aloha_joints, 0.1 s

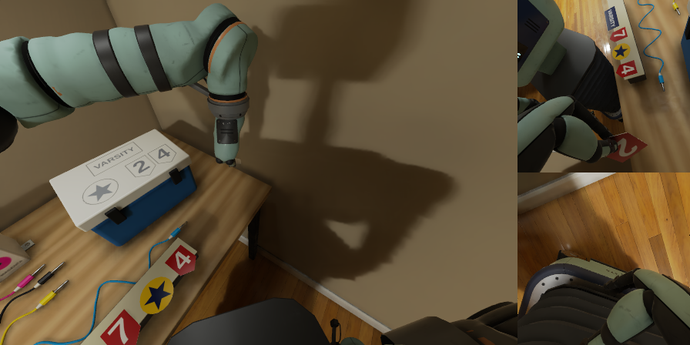R joints -13 6 3 35 87 -40 51, 57 -211 403, 35 82 -45, -28 -37 -89, 81, tips 13 -10 103, 18 89 104, 3 90 105. L joints 110 28 -73 86 -107 118 32, 437 -42 1058, 45 -9 -89, 87 -17 46, 0, tips 13 -34 104, 14 -42 105, 6 -38 53. Torso joints 228. Base. Head -15 42. Camera 148 -24 1348, 62 -19 -77, -25 -97 3
[1.922, 0.485, -1.267, 1.500, -1.872, 2.061, 0.554, 0.00, 0.013, -0.034, 0.104, 0.014, -0.042, 0.105, 0.006, -0.038, 0.053, -0.227, 0.102, 0.054, 0.612, 1.519, -0.701, 0.895, 1.00, 0.013, -0.010, 0.103, 0.018, 0.089, 0.104, 0.003, 0.090, 0.105, 0.228, 0.000, 0.000, 0.000, -0.255, 0.731]

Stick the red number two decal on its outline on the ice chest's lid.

[1.919, 0.491, -1.264, 1.509, -1.872, 2.060, 0.557, 0.00, 0.014, -0.041, 0.102, 0.016, -0.034, 0.102, 0.006, -0.037, 0.053, -0.230, 0.102, 0.052, 0.617, 1.516, -0.698, 0.897, 1.00, 0.013, -0.010, 0.103, 0.018, 0.089, 0.104, 0.003, 0.090, 0.105, 0.228, 0.009, -0.006, -0.046, -0.255, 0.731]
